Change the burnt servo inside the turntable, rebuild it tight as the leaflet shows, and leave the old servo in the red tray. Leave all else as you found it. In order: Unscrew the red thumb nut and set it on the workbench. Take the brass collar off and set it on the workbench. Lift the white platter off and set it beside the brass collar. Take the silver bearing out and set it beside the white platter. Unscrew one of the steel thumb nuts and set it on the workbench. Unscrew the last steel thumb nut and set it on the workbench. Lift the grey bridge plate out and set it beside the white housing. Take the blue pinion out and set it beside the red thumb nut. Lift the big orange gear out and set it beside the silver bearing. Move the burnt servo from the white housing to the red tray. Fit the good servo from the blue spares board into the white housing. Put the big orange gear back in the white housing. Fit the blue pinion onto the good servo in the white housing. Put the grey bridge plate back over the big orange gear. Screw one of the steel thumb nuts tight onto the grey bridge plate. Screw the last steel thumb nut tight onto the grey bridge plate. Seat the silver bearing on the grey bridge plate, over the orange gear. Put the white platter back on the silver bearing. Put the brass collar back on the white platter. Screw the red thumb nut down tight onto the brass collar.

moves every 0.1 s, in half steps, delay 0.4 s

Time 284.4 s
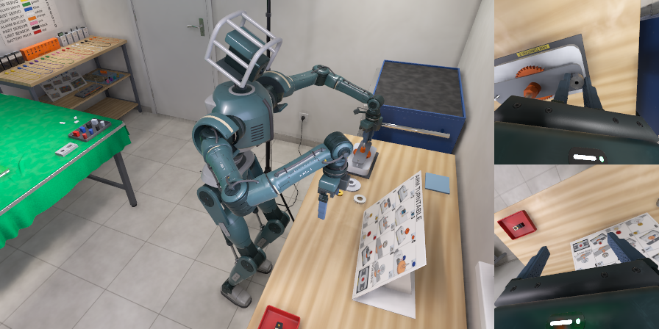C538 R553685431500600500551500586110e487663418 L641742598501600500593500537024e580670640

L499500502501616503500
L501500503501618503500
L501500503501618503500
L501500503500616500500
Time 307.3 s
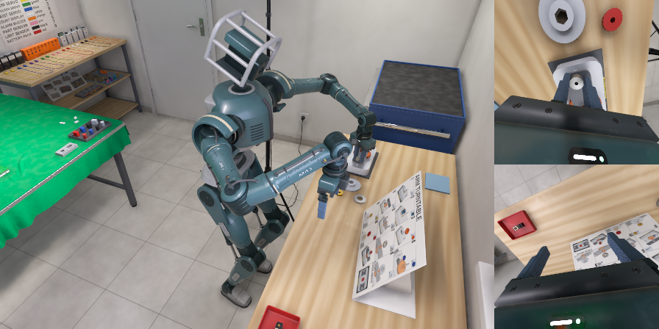C538 R553685431500600500551500586110e487663418 L620742560500600500463500593025e588676627

L502504496499614502500e502496496
L502504496499614502500
L502504496500614500500
L502504496499614502500
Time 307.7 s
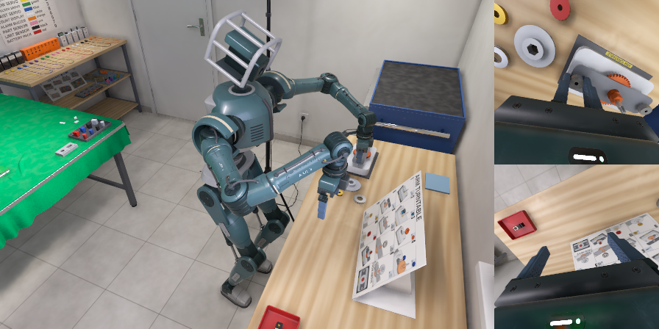C538 R553685431500600500551500586110e487663418 L620742560500600500546500589025e588676627

L502504496499618502500e504492497
L500504496499614502500
L500504496499614502500
L499504497499616502500
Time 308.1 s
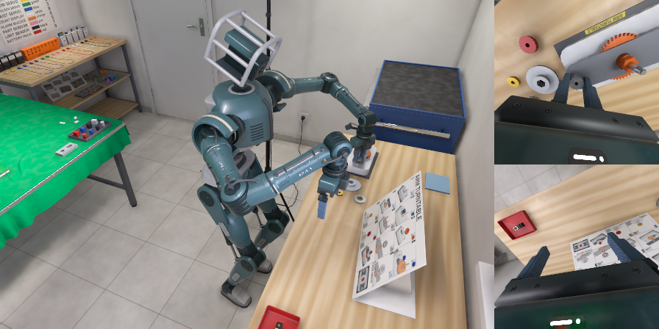C538 R553685431500600500551500586110e487662418 L620742560500600500597500523025e589675627

L499504497499616502500
L499504497499614502500
L499504497499616502500e502496496
L499504497501616503500
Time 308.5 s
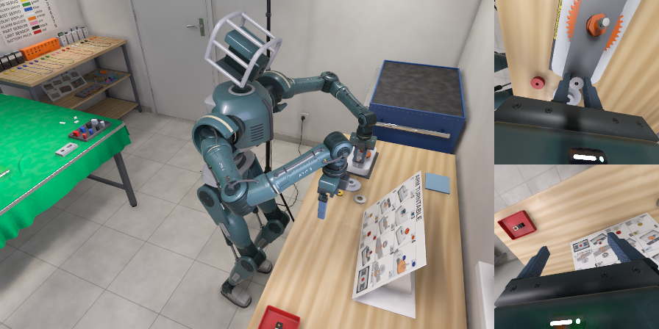C538 R553685431500600500551500586110e487663418 L620742560500600500580500441025e589674627

L499504497501614503500
L499504497501612503500
L499504497499616502500e504492497
L498504499499608502500
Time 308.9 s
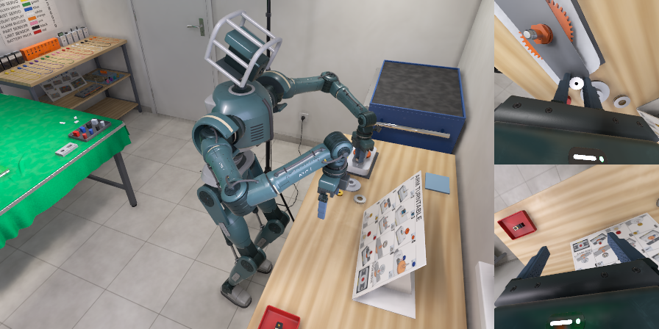C538 R553685431500600500551500586110e487662418 L620742560501600500507500400025e589673627

L498504499500566500500
hold
hold
hold
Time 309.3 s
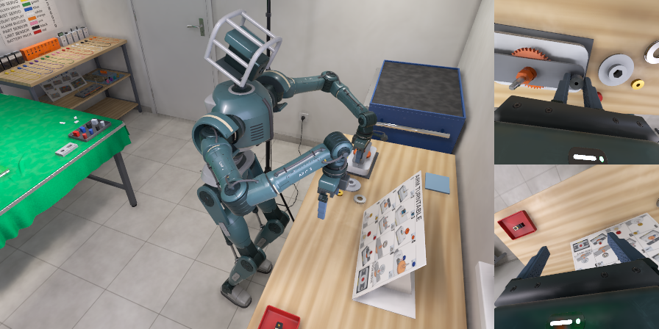C538 R553685431500600500551500586110e487663418 L620742560500600500436500423025e589673627

L498504499499488502514
L498504499500472500509
L500502500500436500500
L500500500500400500500
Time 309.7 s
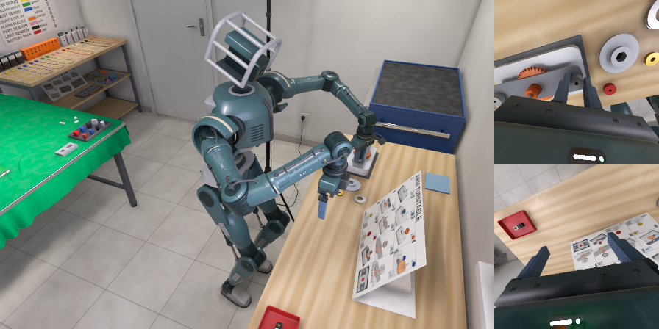C538 R553685431500600500551500586110e488663418 L620742560500600500417500444025e589672627

L502500501500386500500
L500500500501384498500
L500500500501384498500e501498498
L500500500500384500500
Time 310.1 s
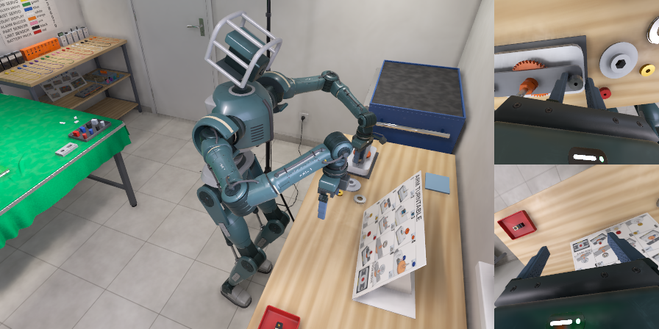C538 R553685431500600500551500586110e487663418 L620742559500600500441500419034e589673627

L501498498500382500500
L500500500500382500500
L500500500501382498500
L499500502503384499500e501498498
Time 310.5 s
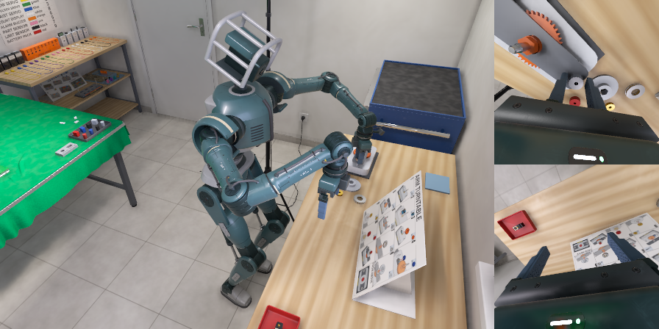C538 R553685431500600500551500586110e487663418 L620742560500600500513500401034e589674627

L500500500500382500500
L501498498498382499500
L500500500500384500500
L500500500500384500500e501500498
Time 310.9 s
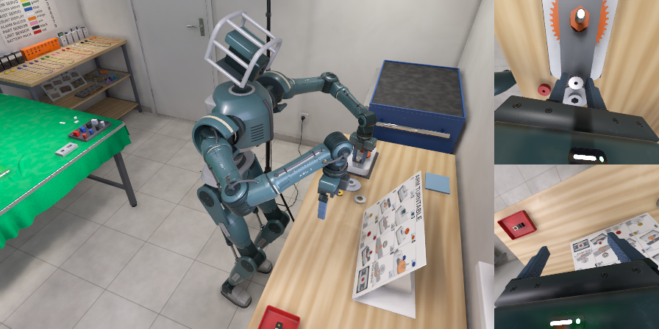C538 R553685431500600500551500586110e487663418 L620742560500600500590500457034e589674627

L500500500500384500500
L500498500501382498500
L499500502501382498500
L500500500500382500500e500502500
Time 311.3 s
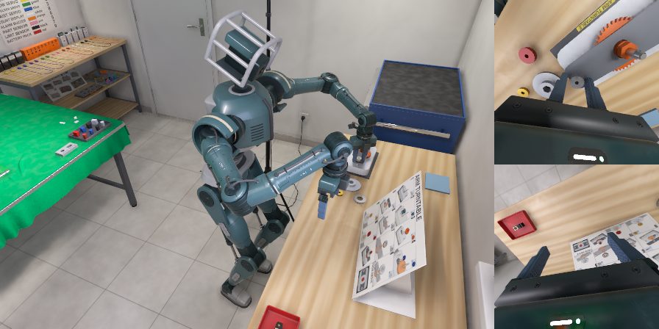C538 R553685431500600500551500586110e487663418 L620742559500600500591500542034e589675627

L500500500500382500500
L500500500500384500500
L500500500501384498500e500500500
L500500500501384498500
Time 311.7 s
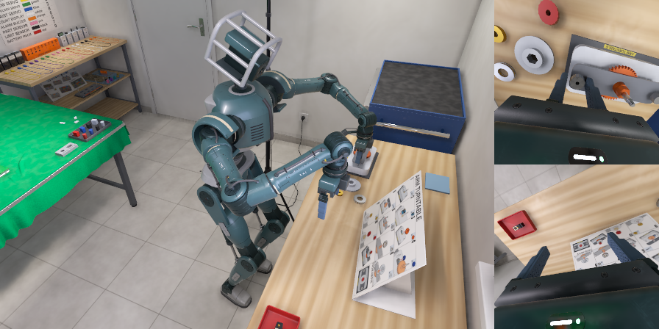C538 R553685431500600500551500586110e487663418 L620742559500600500524500597034e589676627

L500500500500384500500
L500500500500382500500
L500500500501384498500e500500500
L500500500501392498500
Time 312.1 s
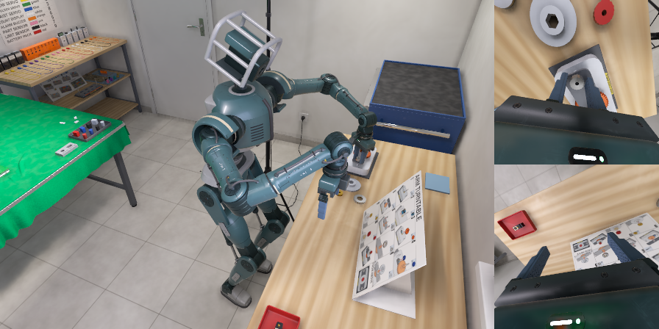C538 R553685431500600500551500586110e487663418 L620742559500600500441500580034e589676627

L500498500500432500500
L500500500500474500500
hold
hold
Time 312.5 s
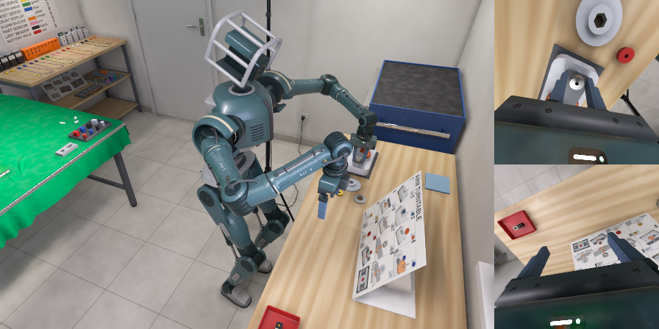C538 R553685431500600500551500586110e487663418 L620742560500600500400500506034e588677627

L500500500500512500480
L500500500500530500500
L500500500500566500500
L500500500499598502500
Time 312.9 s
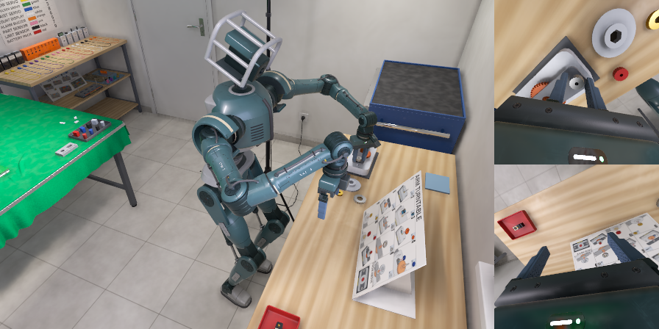C538 R553685431500600500551500586110e487663418 L620742559500600500401500485034e588677627

L500500500499614502500e502490501
L500500500499618502500
L502500501499618502500
L503500499499618502500
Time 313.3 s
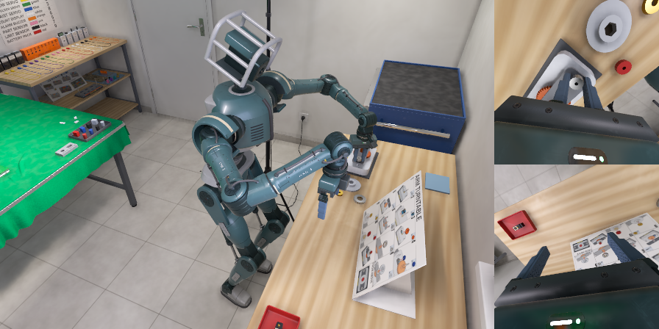C538 R553685431500600500551500586110e487663418 L620742559500600500401500511025e588677627

L503500499499616502500
L503500499500618500500
L503500499500618500500e501494498
L503500499500618500500
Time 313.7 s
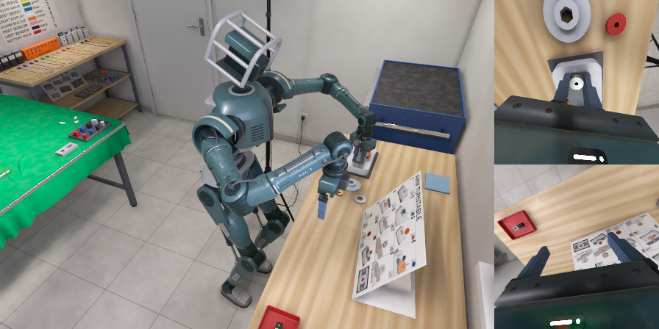C538 R553685431500600500551500586110e487663418 L620742560500600500454500589025e588676627

L504500497500616500500
L502500496499616502500
L502500496499618502500e504492497
L502500496499616502500
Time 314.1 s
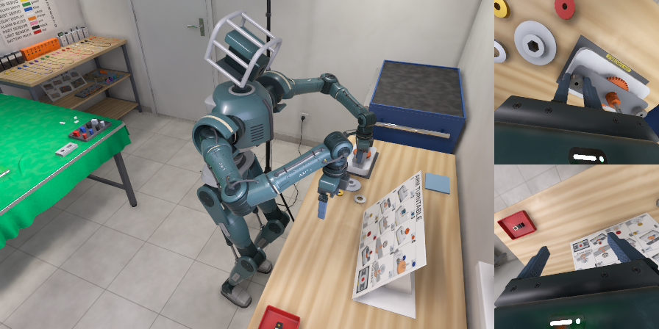C538 R553685431500600500551500586110e487662418 L620742560500600500540500592025e588675627

L502500496499618502500
L500500496499616502500
L500500496499618502500
L500500496499620502500e502496496
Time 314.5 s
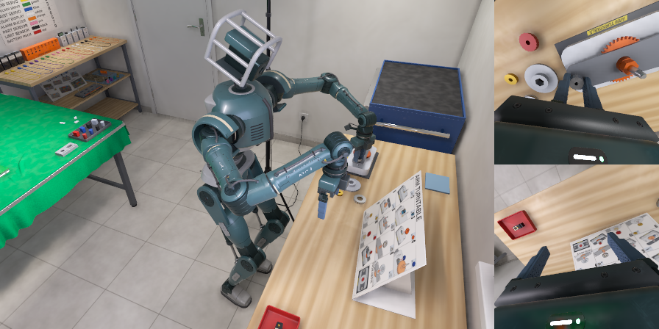C538 R553685431500600500551500586110e487663418 L620742560500600500596500528025e589674627

L500500496499618502500
L499500497501616503500
L497500496501618503500
L497500496501616503500e504492497
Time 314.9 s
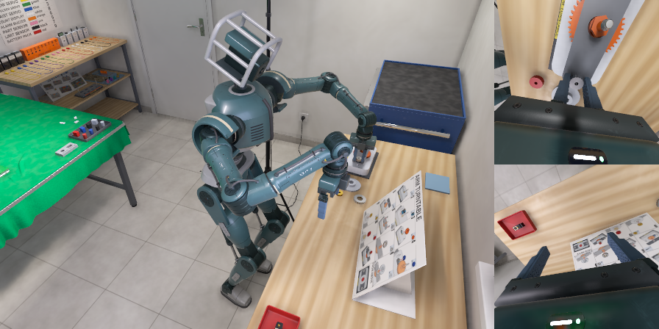C538 R553685431500600500551500586110e487662418 L620742560501600500583500444025e589674627

L497500496501618503500
L498500499501618503500
L498500499501618503500
L498500499501610503500
